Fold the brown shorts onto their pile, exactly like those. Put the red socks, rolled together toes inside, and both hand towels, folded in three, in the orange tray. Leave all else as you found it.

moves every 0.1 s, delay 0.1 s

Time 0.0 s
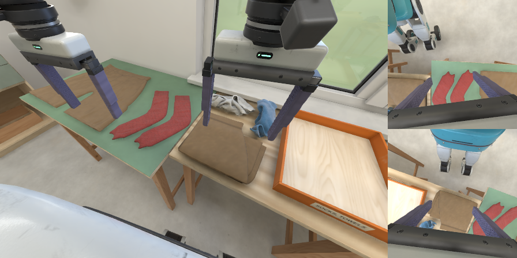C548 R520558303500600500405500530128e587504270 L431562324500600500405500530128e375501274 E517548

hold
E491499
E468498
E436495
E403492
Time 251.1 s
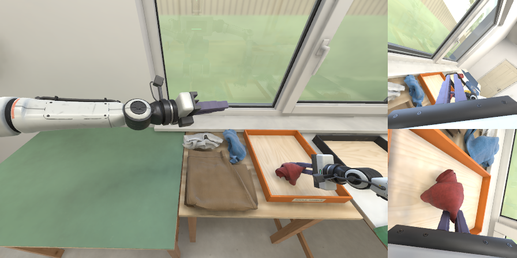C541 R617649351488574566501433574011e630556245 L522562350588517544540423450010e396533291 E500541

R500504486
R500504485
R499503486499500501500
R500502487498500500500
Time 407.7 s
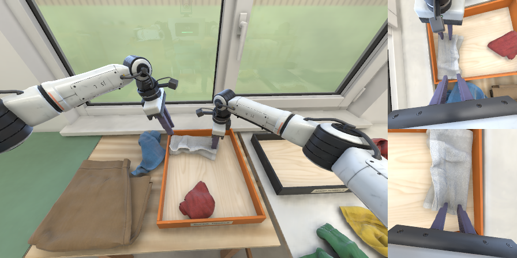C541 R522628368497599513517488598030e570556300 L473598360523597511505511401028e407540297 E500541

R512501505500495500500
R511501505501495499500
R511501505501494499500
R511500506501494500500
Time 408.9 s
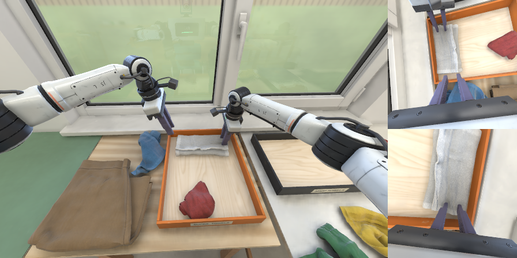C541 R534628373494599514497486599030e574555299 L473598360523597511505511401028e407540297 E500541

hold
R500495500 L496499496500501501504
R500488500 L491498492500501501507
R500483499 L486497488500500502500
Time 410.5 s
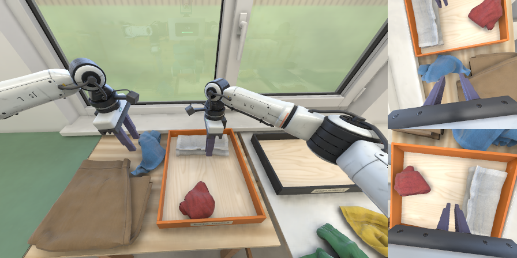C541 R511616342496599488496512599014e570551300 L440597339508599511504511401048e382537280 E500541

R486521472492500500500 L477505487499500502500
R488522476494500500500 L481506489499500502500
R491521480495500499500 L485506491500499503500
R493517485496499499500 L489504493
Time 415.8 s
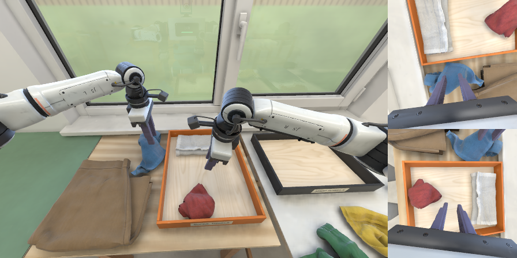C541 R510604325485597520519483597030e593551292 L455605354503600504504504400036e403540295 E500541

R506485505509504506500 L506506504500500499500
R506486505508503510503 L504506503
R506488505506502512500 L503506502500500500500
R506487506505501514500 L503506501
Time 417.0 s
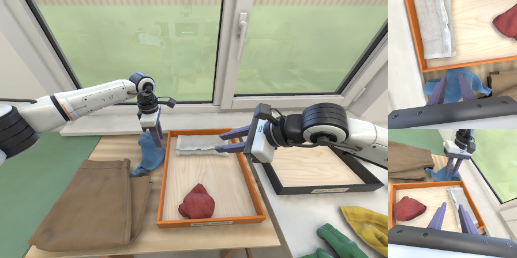C541 R518587332443567548542474587039e621555265 L459613357503600504504504400036e408544297 E500541

R506489504505501513500 L501506500
R506491504504501511500 L500504501
R504493503503501508500 L500504501
R502495502502500506500 L500503500
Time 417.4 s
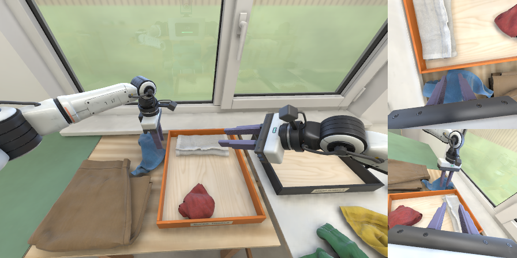C541 R521582334432550553548477584039e627555253 L459616357503600504504504400036e408545297 E500541

R501497501501500503500
hold
hold
hold
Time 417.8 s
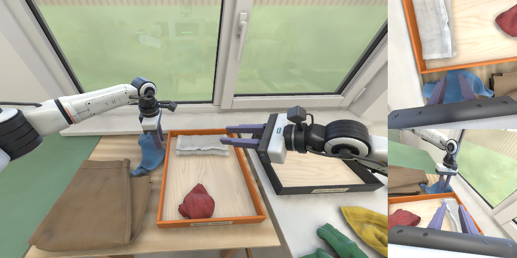C541 R522581334430547554550477584039e628554252 L459617357503600504504504400036e408545297 E500541

L500502501
L500504503
L500506504
L500508504
L500510504499500500500
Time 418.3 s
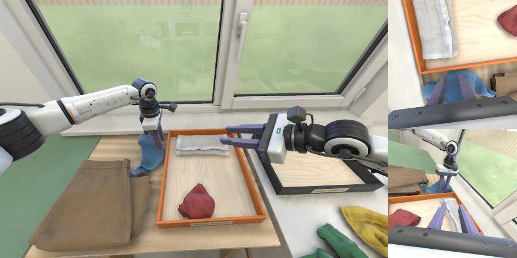C541 R522581334430547554550477584039e628554252 L459619358503600504504504400036e410546298 E500541

L500511504
L500512503
L499513501
L500513500
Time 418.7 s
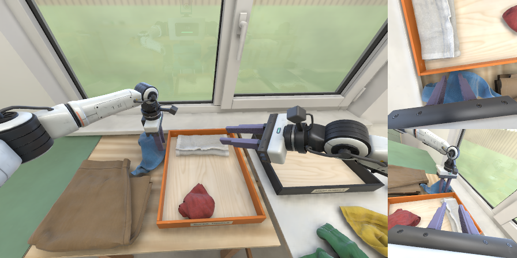C541 R522581334430547554550477584039e628554252 L459624360503600503504503400036e412549298 E500541

L500513500
L500512500
L500510501
L501507501
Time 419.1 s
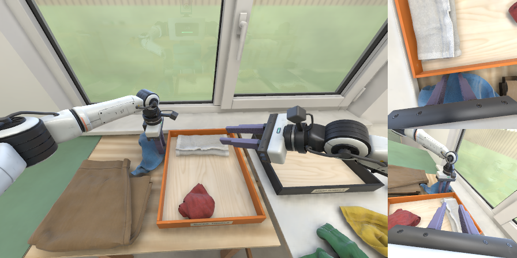C541 R522581334430547554549477584039e628554252 L459629360503600503504503400036e413551298 E500541

L501505500
hold
hold
hold
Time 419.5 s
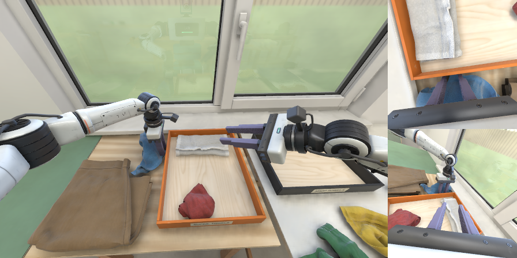C541 R522581334430547554550477584039e628554252 L460631360503600503504503400036e413552298 E500541

hold
L499501500
L499502500
L500503500
L500503500
L500504500
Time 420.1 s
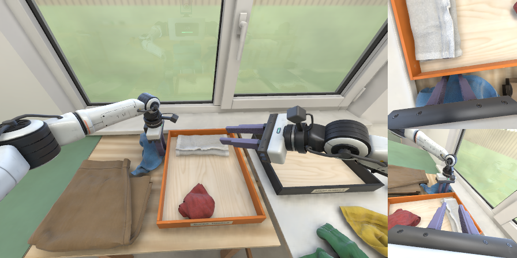C541 R522581334430547554550477584039e628554252 L459632360503600503504503400036e413552298 E500541

hold
L500502500500501500496
hold
L500503500
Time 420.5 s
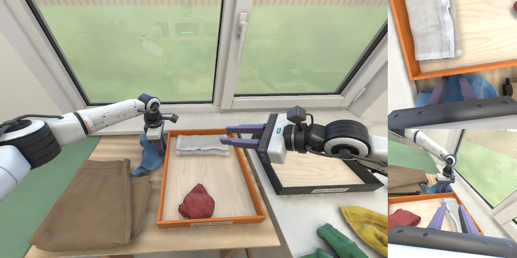C541 R522581334430547554550477584039e628554252 L459632360503600503504503400036e413552298 E500541

hold
L500502500
hold
L500503500500500500496
L500502499
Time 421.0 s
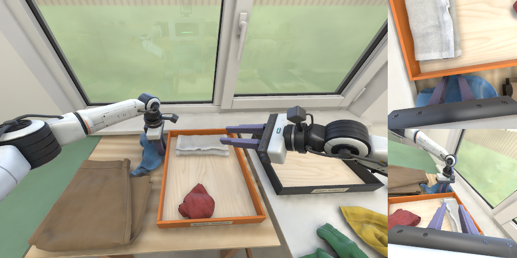C541 R522581334430547554550477584039e628554252 L459632360503600503504503400028e413552298 E500541

L500502498501500500496
L500503498
L500503498500500500496
L500503497
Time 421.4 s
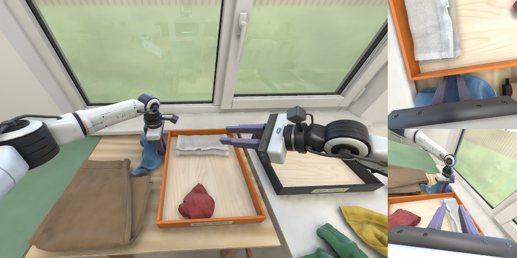C541 R522581335430547554549477584039e628554252 L459632359503600504504503400021e412552298 E500541

L500503497500500500497
L500503497
L500504497500500500496
L500504497
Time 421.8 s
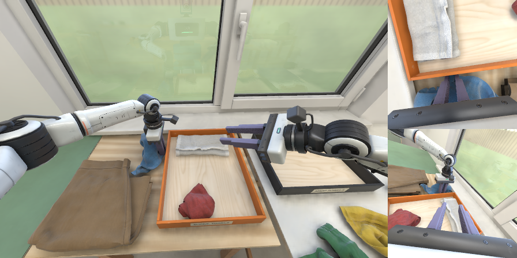C541 R522581335430547554550477584039e628554252 L459632358503600504504504400014e412552298 E500541

L500503497499500500493
L500504496499500500493
L500504496
L500504495
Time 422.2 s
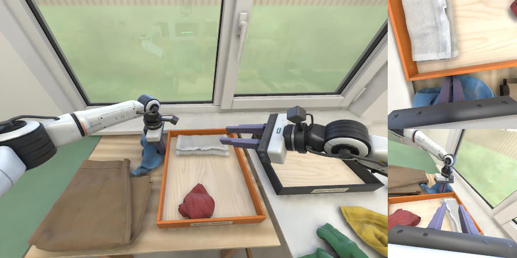C541 R522581334430547554550477584039e628554252 L460632358503600504504503400006e411552297 E500541

L500504496
L500504497500500500490
hold
hold
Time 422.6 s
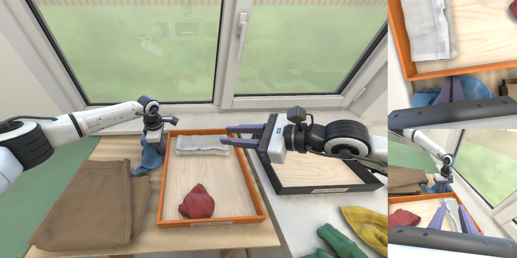C541 R522581335430547554550477584039e628554252 L460632357503600504504504400004e410552297 E500541

hold
L499498498
L499492498499500500500
L499484500
R500500500 L499477500
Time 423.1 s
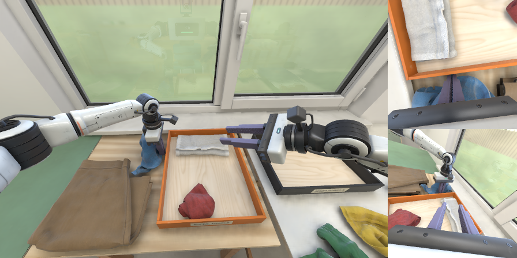C541 R522581334430547554549477584039e628554252 L459628356503600503504503400004e409551297 E500541

L499471500500501500500
L498467500
L496465501502503501500
L494466501504504501500
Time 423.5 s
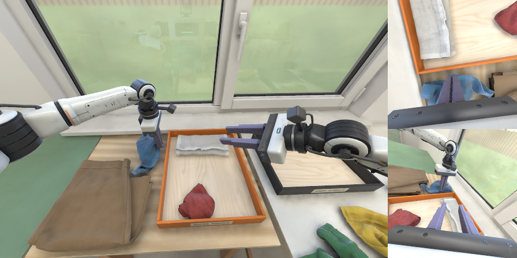C541 R522581334430547554549477584039e628554252 L459616356503600504503504400004e408546297 E500541

L493466501504504501500
L492466502504505500500
L491466502505505500500
L492466502505504501500
